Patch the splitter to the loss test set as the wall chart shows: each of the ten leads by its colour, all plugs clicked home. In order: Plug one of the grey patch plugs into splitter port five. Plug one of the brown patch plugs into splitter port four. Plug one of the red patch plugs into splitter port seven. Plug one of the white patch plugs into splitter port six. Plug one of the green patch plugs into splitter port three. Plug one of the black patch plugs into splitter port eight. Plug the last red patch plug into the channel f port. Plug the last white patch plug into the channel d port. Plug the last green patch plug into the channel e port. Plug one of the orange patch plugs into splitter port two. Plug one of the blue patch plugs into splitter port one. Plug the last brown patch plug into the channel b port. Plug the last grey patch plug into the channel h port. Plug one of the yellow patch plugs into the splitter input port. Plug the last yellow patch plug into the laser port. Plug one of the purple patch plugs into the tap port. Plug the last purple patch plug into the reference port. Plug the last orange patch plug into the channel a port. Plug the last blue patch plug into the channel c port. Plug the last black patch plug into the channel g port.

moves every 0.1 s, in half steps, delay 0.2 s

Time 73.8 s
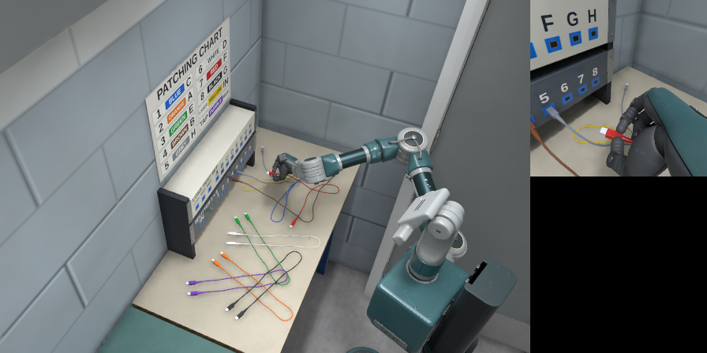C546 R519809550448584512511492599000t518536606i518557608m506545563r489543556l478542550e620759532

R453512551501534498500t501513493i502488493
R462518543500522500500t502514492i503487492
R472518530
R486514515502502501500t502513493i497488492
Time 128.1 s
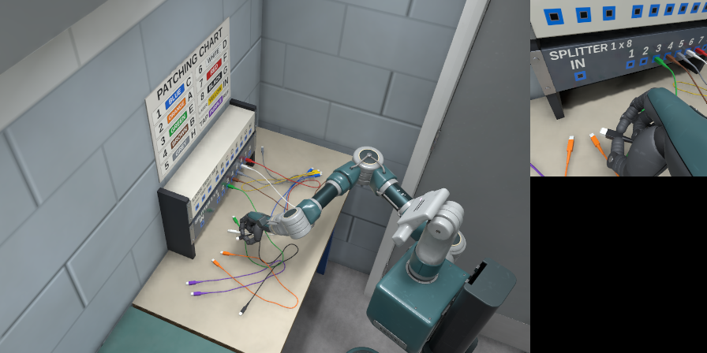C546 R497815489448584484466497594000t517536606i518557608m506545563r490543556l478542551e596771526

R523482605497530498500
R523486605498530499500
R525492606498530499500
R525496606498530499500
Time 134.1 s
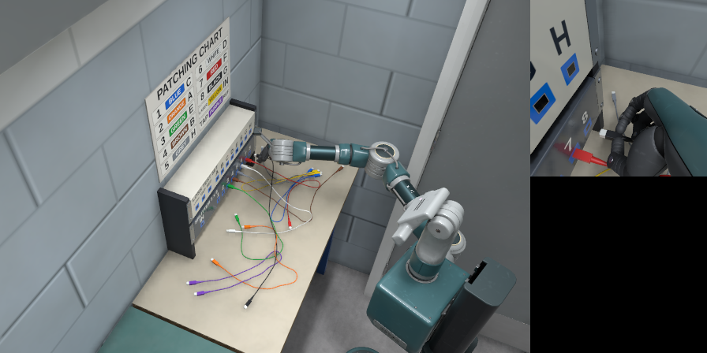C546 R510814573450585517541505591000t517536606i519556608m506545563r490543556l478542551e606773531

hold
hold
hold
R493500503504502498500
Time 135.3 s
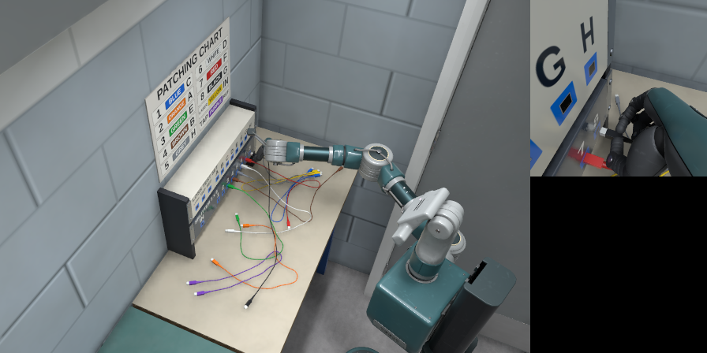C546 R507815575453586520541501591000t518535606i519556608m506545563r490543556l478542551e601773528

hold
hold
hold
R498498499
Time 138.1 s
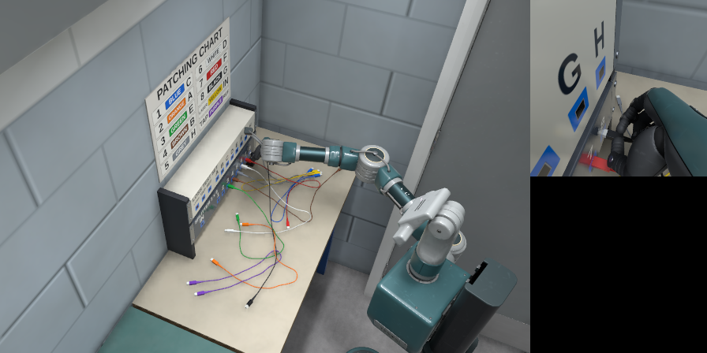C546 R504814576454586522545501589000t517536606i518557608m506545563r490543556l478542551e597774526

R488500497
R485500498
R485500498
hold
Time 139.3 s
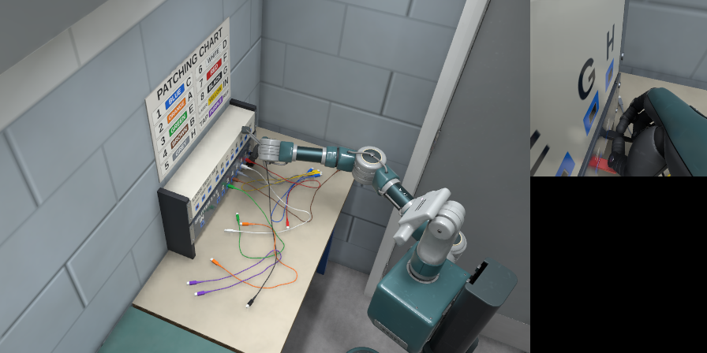C546 R503814576454586523546501589000t516536606i518557609m506545563r490543556l478542551e595774525

R496498495
R499498497500500500500
R502498497
hold
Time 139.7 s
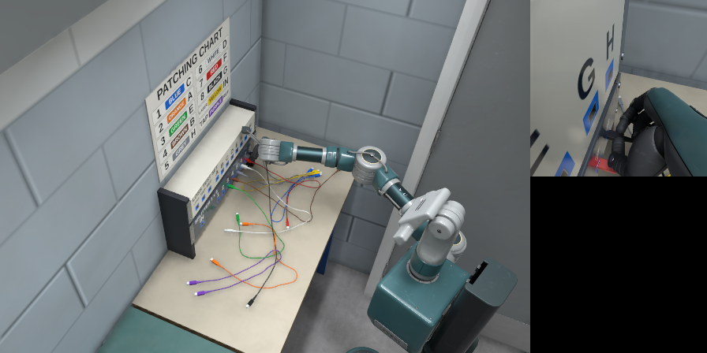C546 R503814576454586522546501589000t517536606i518557609m506545563r490543556l478542551e595773525

hold
hold
hold
Rt505520487i505480486
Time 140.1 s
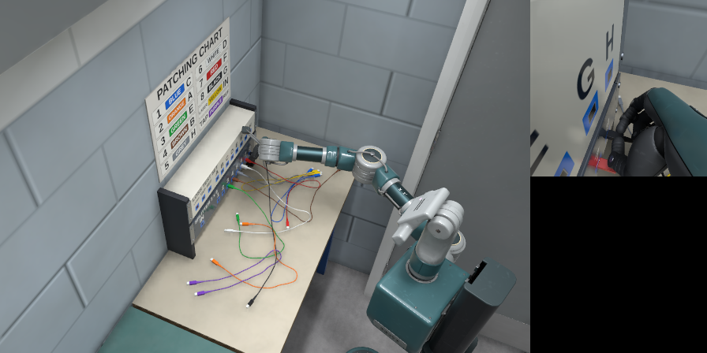C546 R503814576454586522546501589000t517536606i518557609m506545563r490543556l478542551e595773525

Rt504516490i504484489m500501499
Rt504512493i503488492r500501499l500501499
Rt503510494i502489493
hold
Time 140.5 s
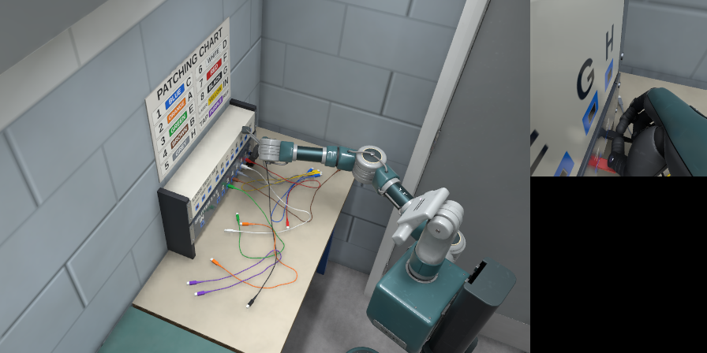C546 R503814576454586522546501589000t517536606i518557609m506545563r490543556l478542551e595773525

Rl500499500
hold
hold
hold
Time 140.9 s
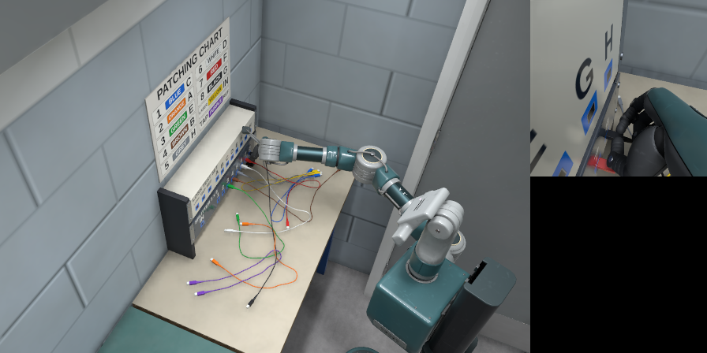C546 R503814576454586522546501589000t518536606i518556609m506546562r490544555l478542550e596773526

hold
hold
hold
hold
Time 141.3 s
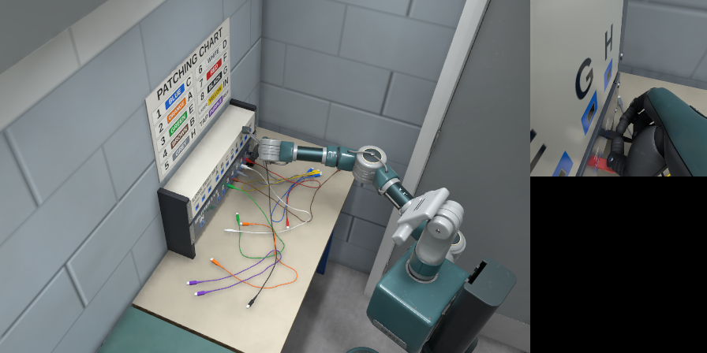C546 R503814576454586522546501589000t518536606i518556609m506546562r490544555l478542550e596773525

hold
hold
hold
hold
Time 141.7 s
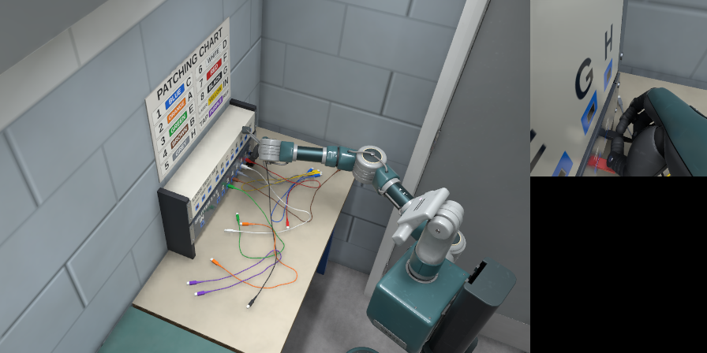C546 R503814576454586522546501589000t518536606i519556609m506546562r490544555l478542550e596773525

Rt502510495r500500501
Rt501505498i501495497
Rt500499500i500500501r500500499
Ri500501500r500500499
Rt500498500i500502500
Rt500498500i499503499
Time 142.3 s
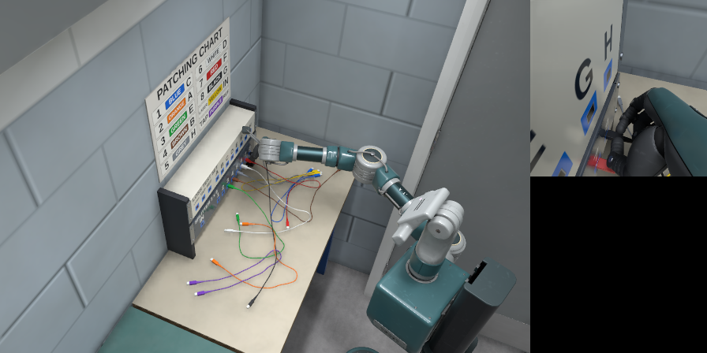C546 R503814576454586522546501589002t517535607i518557609m506546562r490543555l478542550e596773526

Rt500496500i499504499
Rt500496501
Rt500496500
hold
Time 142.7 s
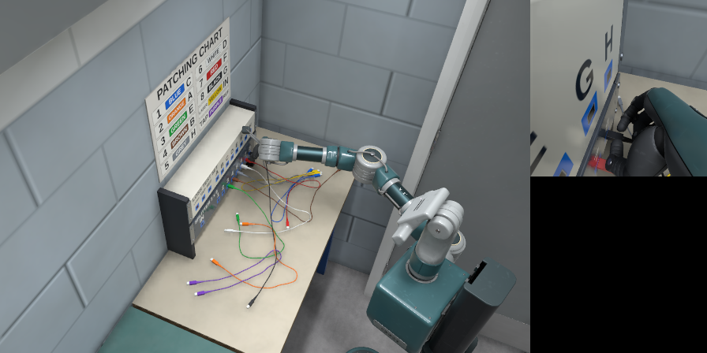C546 R503814576454586522546501589007t518532606i518561608m506546562r490543555l478542550e596773525

hold
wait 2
R507488492t500500501
R517472487
R524462484t500501500i500501500m500499503r500499502l500499501
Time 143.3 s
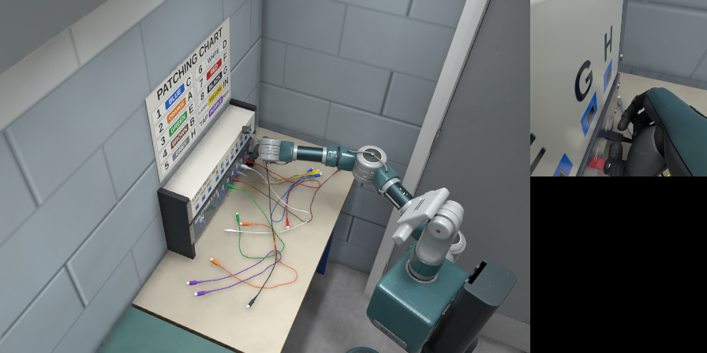C546 R503814576454586522546502589009t518530606i518562608m506546562r490543555l478542550e596773526

R524464484t500502500m500498507r500499504l501499503
R514474488m500498508r500498507l501498506
Rm500499507r500499504l501499504
R500498496i500499500m500500505r500497504
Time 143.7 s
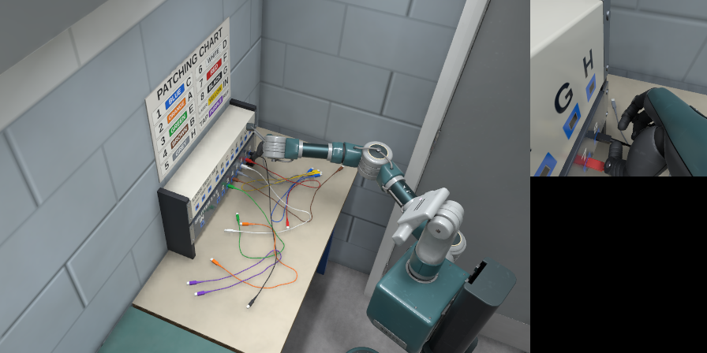C546 R508807573454586523546501589008t518531607i518563608m506544567r490542558l478540552e601769528

Rm500500502r500498504l500500502
Rm500500502r500499504
R500494496r500500502
R500482496r500501501l501500502e497482498
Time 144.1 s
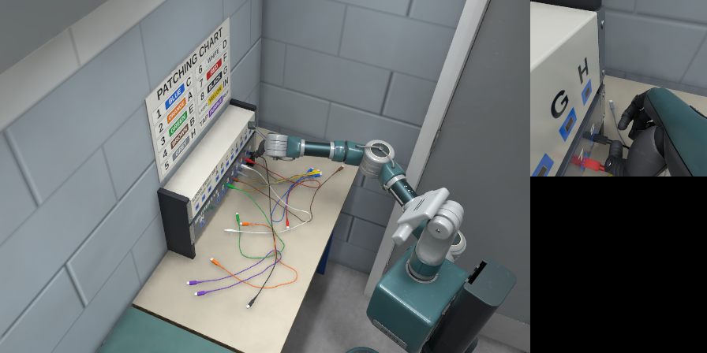C546 R508806573454586522546501589006t518532607i518562608m506543572r490539564l478539556e601769528

R499464497e497468498
R501450498e497458498
R501456498r500500501l500500501e497464498
R499466497e496470500
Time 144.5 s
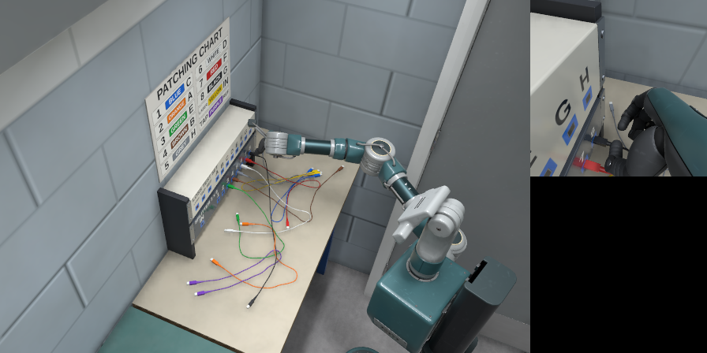C546 R508803573454586522546501589006t518532607i518562608m506543574r490540565l479539558e601766528

R500466496e496466500
R500462496e498464499
R502462497e496466500
R501464498e496468500
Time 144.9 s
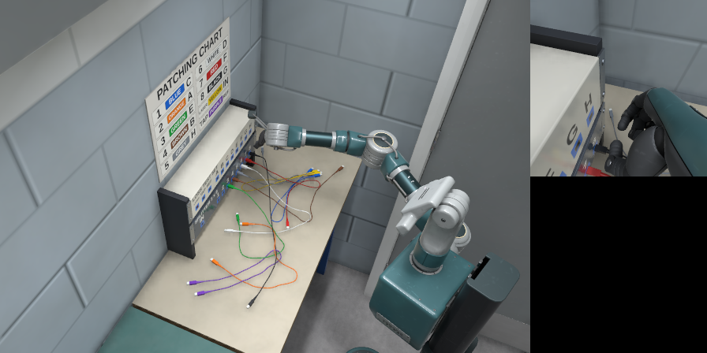C546 R508794573454586522546501589006t518532607i518562608m506543574r490540566l478539559e601757528

R499462497e496466500
R499470497e496466500
hold
hold
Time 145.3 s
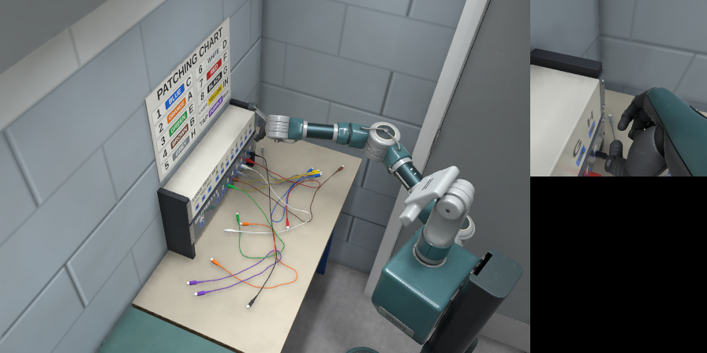C546 R508786573454586522546501589006t518532607i518562608m506543574r490540566l478539559e601750528

hold
hold
hold
R525504473502510501500
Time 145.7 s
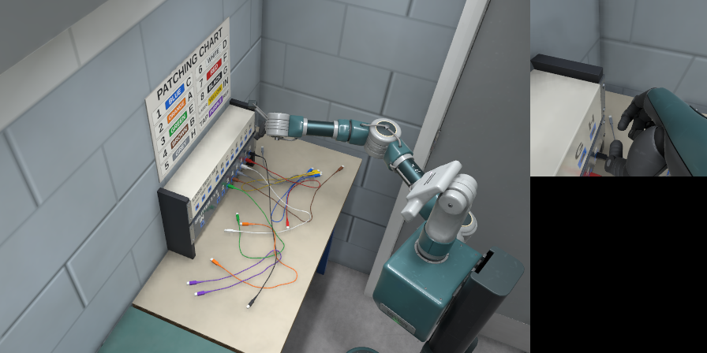C546 R508785573454586522546501589006t518532607i518562608m506543574r490540566l478539559e601747528

R554514449503522499500
R581528428503532499500
R596540415500540500500
R604546409500542500500e530498511
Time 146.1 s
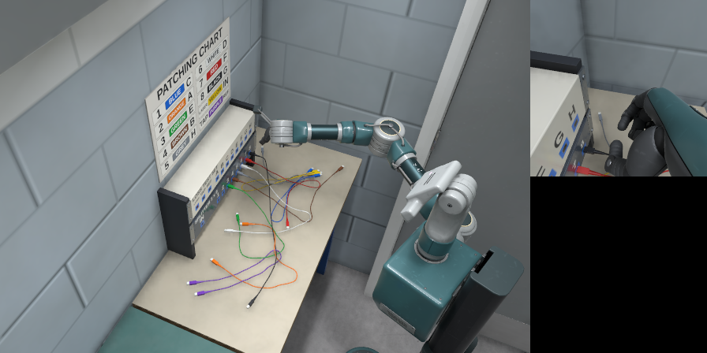C546 R518788565458586530558500582006t518532607i518562608m506543574r490540566l478539559e607748530

R605548407498544499500e521470504
R605546407498548499500e508452495
R598546412499552497500e491452488
R576540429499556497500e470456480
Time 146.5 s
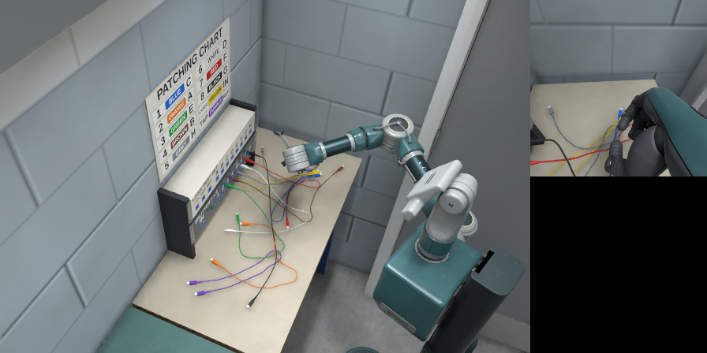C546 R538797549467585540578501563006t518532607i518562608m506543574r490540566l478539559e612746532

R548532447498560496500e453466474
R523522465498564496500e441468467
R508518475498566496500e437472462
R498514485498564499500e439478461
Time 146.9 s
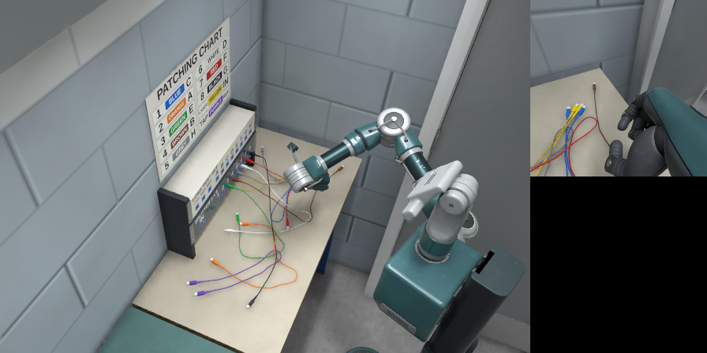C546 R553804536487585550596499527006t518532607i518562608m506543574r490540566l478539559e607737528

R490510489500564500500e448502471
R489508491500564500500
R491512492498562499500
R490512494498562499500
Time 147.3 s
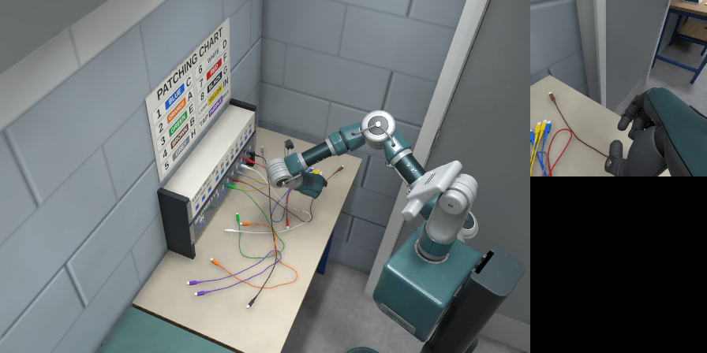C546 R552807533515585550596499473006t518532607i518562608m506543574r490540566l478539559e592735520

R488512493498562499500e469534486
R488510493498562499500e465524481
R489510491500560500500e473520483
R491510492500560500500e475522487
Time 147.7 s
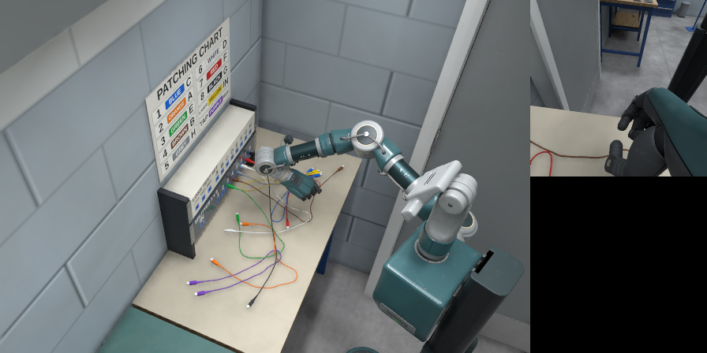C546 R551810532537585537574497433006t518532607i518562608m506543574r490540566l478539559e586742517

R491512495498562499500e481526489
R490510494498562499500e491530495
R490510494500562500500
R491512495499562502500e519544523
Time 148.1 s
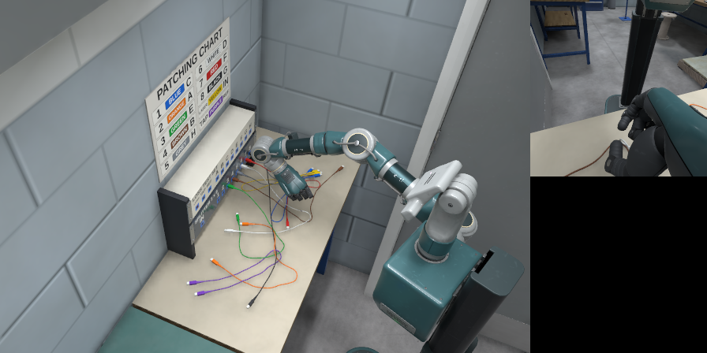C546 R549813530550585516537496407006t518532607i518562608m506543574r490540566l478539559e582746516

R493512496497562501500e534548530
R494510494497562501500
R492510493499562502500
R492510490499560502500
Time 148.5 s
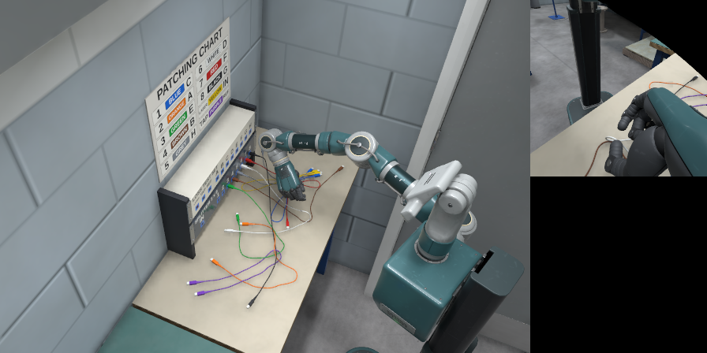C546 R547815528552585492492495400006t518532607i518562608m506543574r490540566l478539559e589754521

R492510493499562502500
R492510493499562502500
R492510493499562502500
R494510491499562502500
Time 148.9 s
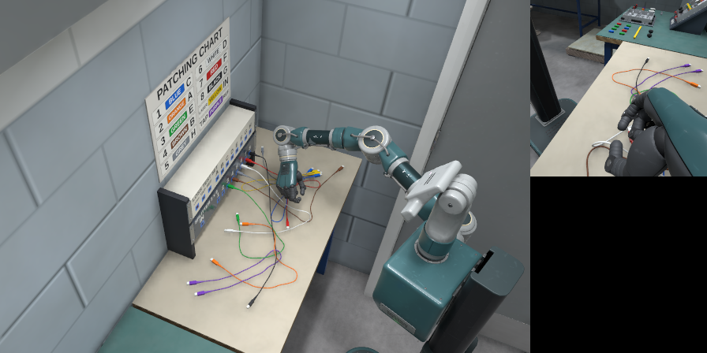C546 R545818527542585469449494414006t518532607i518562608m506543574r490540566l478539559e602753529

R492510493499562502500
R492510493500562504500
R492510490500564504500
R494510491501564503500
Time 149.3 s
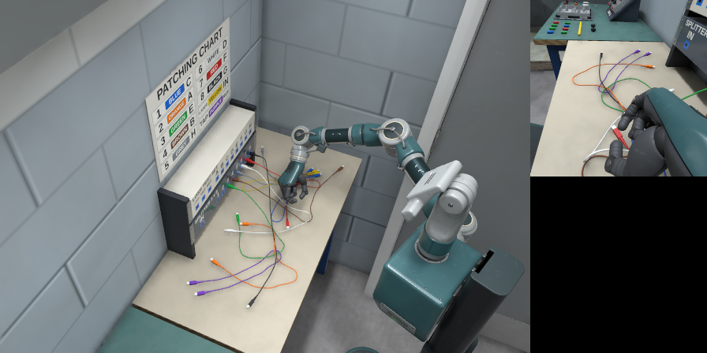C546 R542820525524585453416493446006t518532607i518562608m506543574r490540566l478539559e618751534

R494512491501562503500e576498509
R494522491501560503500e567504505
R494534491501554503500
R495550492501534503500
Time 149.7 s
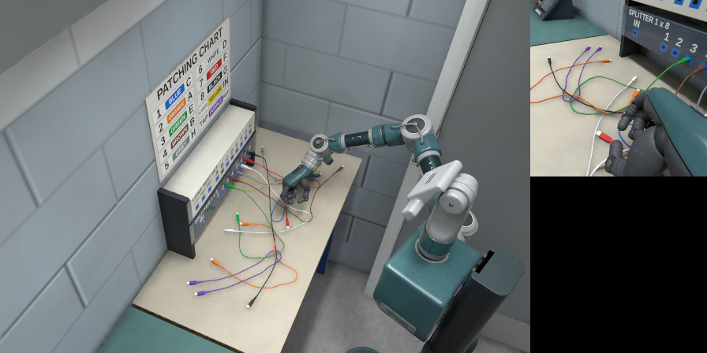C546 R540823524500585447401492489006t518532607i518562608m506543574r490540566l478539559e634749536

R499556495501514503500
R499538497
R501512498
hold
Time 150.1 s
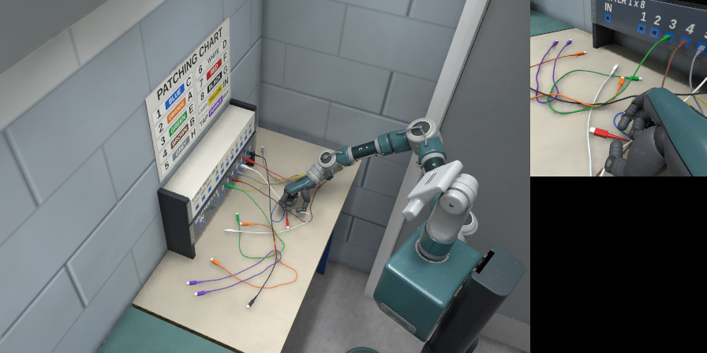C546 R539833523490585448400491504006t518532607i518562608m506543574r490540566l478539559e637753536

hold
hold
R486512477501492498500
R474526458501484498500
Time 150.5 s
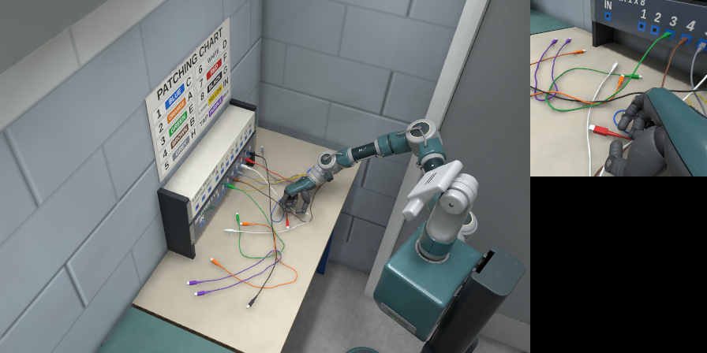C546 R539833523490585448401491504006t518532607i518562608m506543574r490540566l478539559e637754537

R474536461501486498500
R487536478500492500500
R497522489
R501508494r500500499
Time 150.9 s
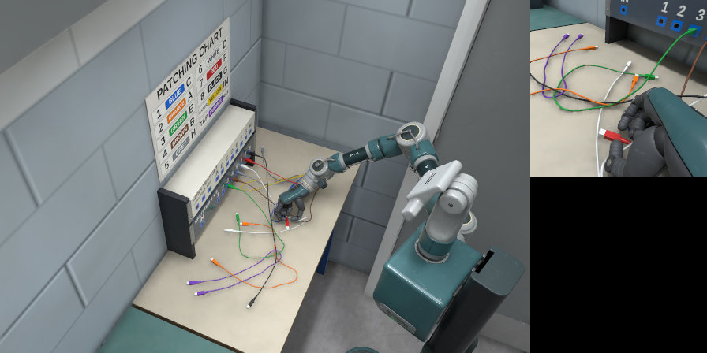C546 R534840517495585448400492495006t518532607i518562608m506543574r490540567l478539559e629758536

hold
hold
hold
hold
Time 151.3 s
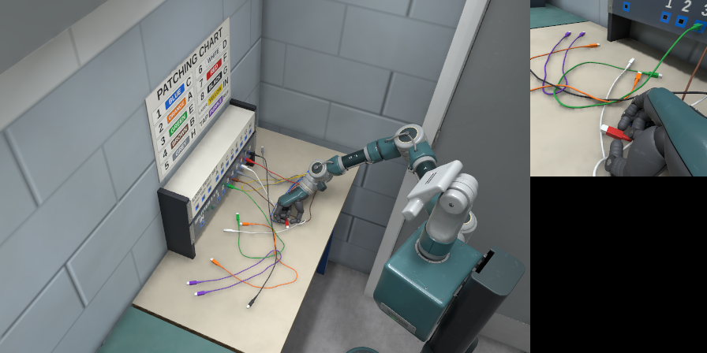C546 R534841517495585448401491495005t518532606i518562608m506543574r490540566l478539559e629759536

hold
hold
hold
hold
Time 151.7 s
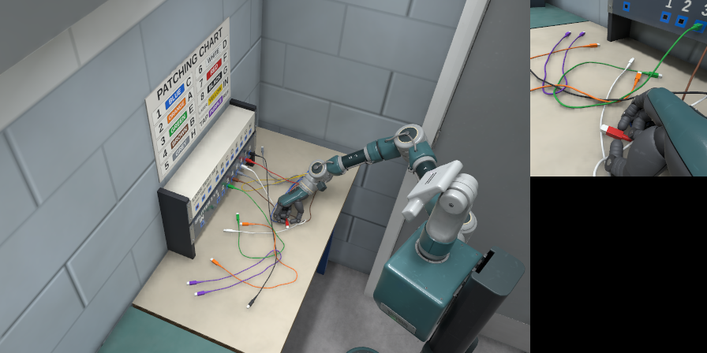C546 R534841517495585448400491495005t518532606i518562608m506543574r490540566l478539559e629759536

hold
hold
hold
Rr499500500
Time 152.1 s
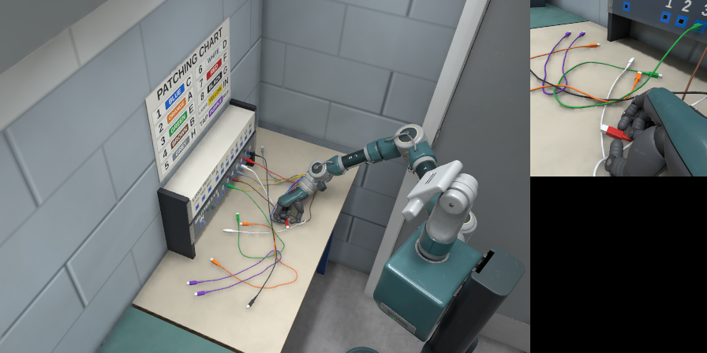C546 R534841517495585448400491495005t518532606i518562608m506543574r490540566l478539559e629759536

Rt500504500i501495500
Rr500500501
Ri501495500r501500500
Ri500499499
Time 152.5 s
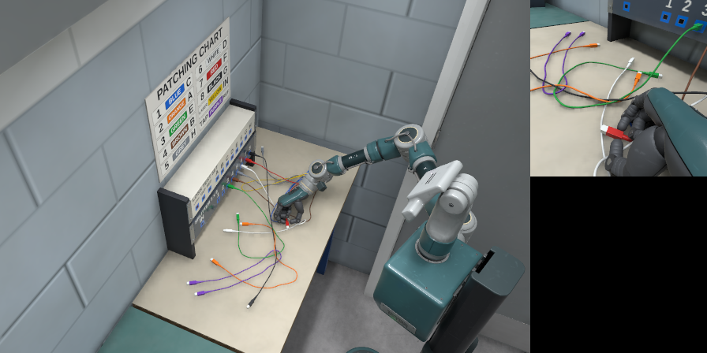C546 R534841517495585448400491495003t518534606i518560608m506543574r489540566l478539559e629759536

Rt500500499i500497498r500500499
Rt500503498i501494497m500500498r500500497l501500498
Rt500506497i501491496m500500497
Rm500500497r500500497l501500497
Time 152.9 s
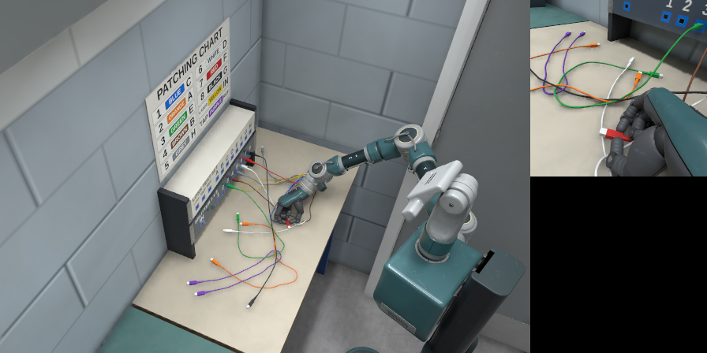C546 R535841517495585448400491495000t518535606i519558608m506543574r490540566l478539559e629759536

Rt500507497m500500497r500500497
Rm500500497r500500497l500500498
Ri502492496m500500497r500500497l500500498
Rm500500497r500500497l500500498
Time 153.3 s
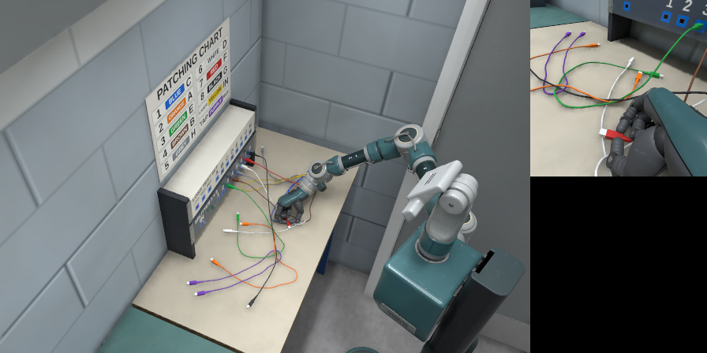C546 R534841517495585448400491495000t518535606i518556608m506543569r490540562l479539556e629759536

hold
Rm500500497r500501497l500501498
hold
hold
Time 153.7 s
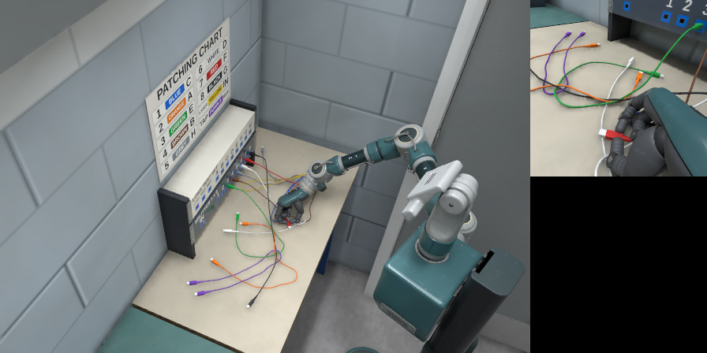C546 R535841517495585448400491495000t518535606i520556608m506543566r490540559l479540554e629759536

R499496497t501509496i501490495m500501499r499501499l500501499
R499486497t501513493i501487492l500501499
R502460497t501512494i501488493m500501499r499501499l500501499
R502434497500496500500t500508496i499492495m500501499r500501499l500501499
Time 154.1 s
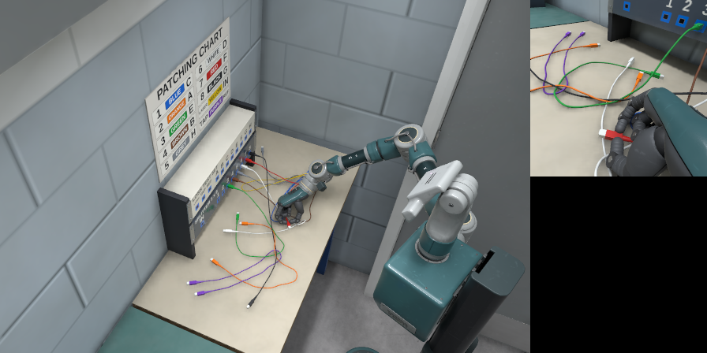C546 R534841517496585447400492495000t518535606i520556608m506544564r490541557l478541552e629759536

R503426499500476500500t500507497i499493496
R504438500501454498500t501508496i501492495r500501499
R504456500501442498500t501510495i502490494
R505470499500438500500t501512494i502489493
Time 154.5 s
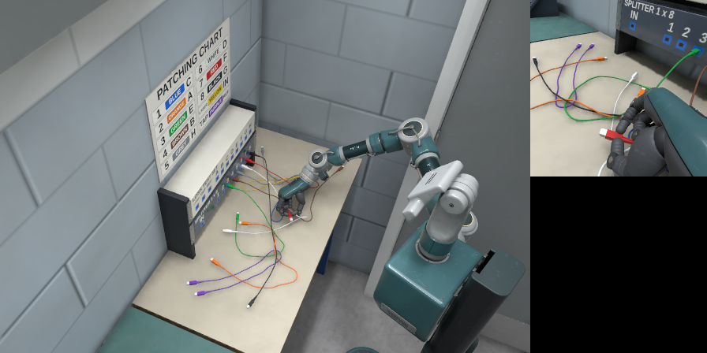C546 R536827517504585448403492478000t517535606i518556608m506545563r490543556l478542551e628752536

R508476498498438499500t502513493i503488492
R508476498499438497500t502514492i502486491
R507476497501436498500t502514492
R507476497500436500500
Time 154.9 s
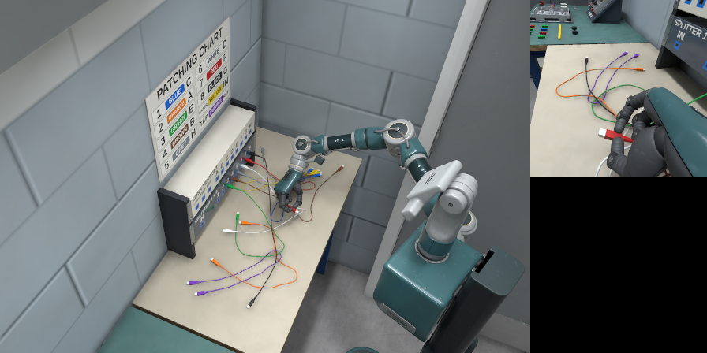C546 R538821517527585455422492438000t517535606i519556608m506545563r490543556l478542551e614753533

R508478498500436500500
R508478498501438498500
R508476495501438498500
R508476495501438498500
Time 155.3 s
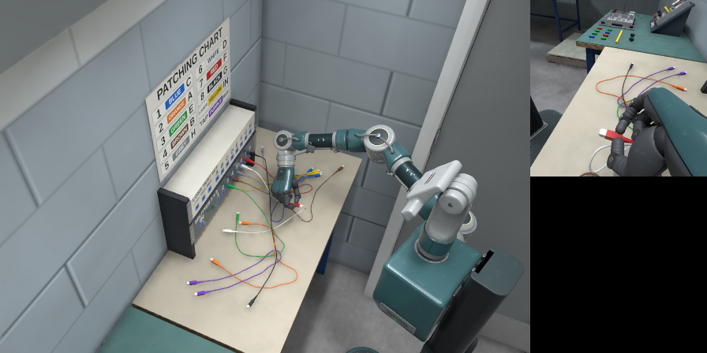C546 R540817518542585469453491412000t517535607i519556609m506545563r490543556l478542551e602754529

R509478496501440498500
R509480496501442498500e441484458
R508482495501446498500e441458448
R506482494501452498500t502513493i502487492e437444438
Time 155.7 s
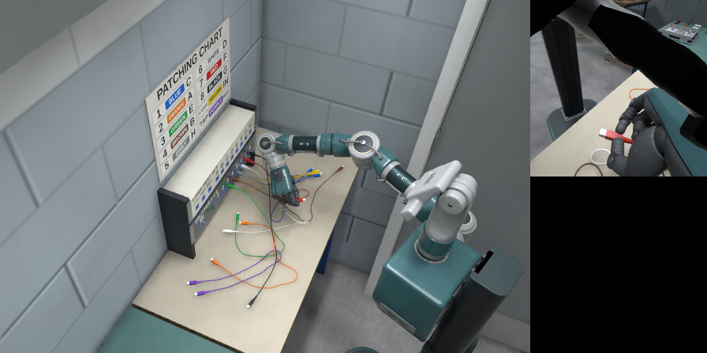C546 R542812519552585490495492400000t517535607i519556609m506545563r490543556l478542551e589754521

R508482495500454500500t502511494i502489493m500500499e451450445
R511480497502450501500t501507497i501493496e469456458
R513478498500442500500
R510476499501438498500t501508496i501492495
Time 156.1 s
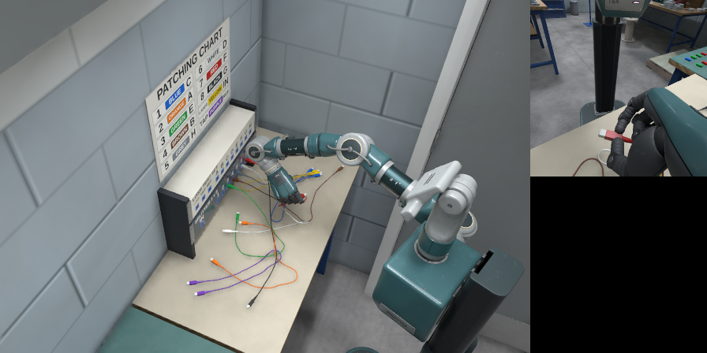C546 R544808520551585512535492407000t517535607i520556609m506545562r490543556l478542551e577740509

R508476498501438498500t501510495i501491494e500472488
R511476497501438498500t501511494i501489493m500500501e515476507
R513476498500438500500t502512494e521478515
R510476499500438500500e520468505
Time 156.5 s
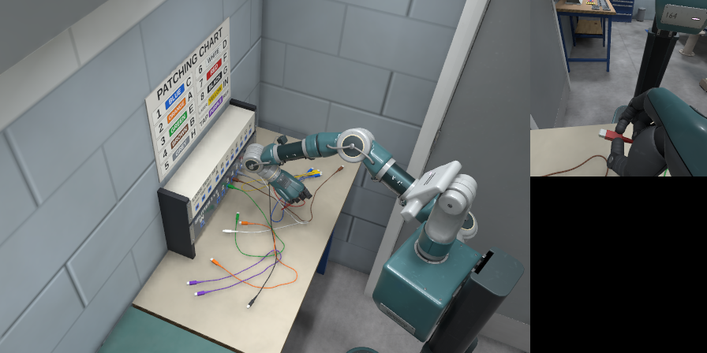C546 R545804521543585531569492428000t517535607i519556609m506545562r490543556l478542551e576734506

R511476497500438500500t502512493i497489493
R511474497502438501500t502509495i496492495m500500499
R511474497500440500500i496493495
R510476499501440498500
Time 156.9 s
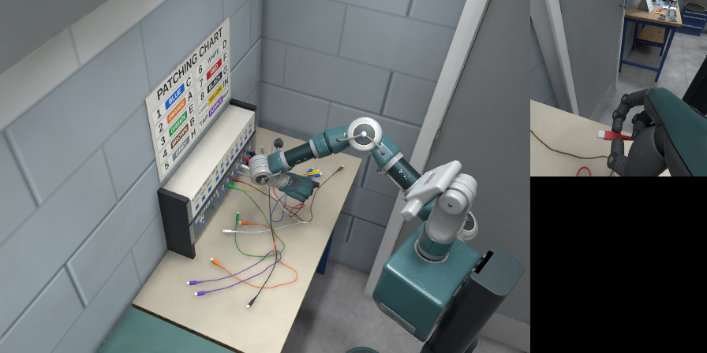C546 R547799522524585547594492467000t517536607i523555608m506545563r490543556l478542551e581726507

R511478502501438498500t502508496
R505476503500438500500t502510495i501491495m500500501
R499476506500440500500i501490494
R483476516500440500500t502511494
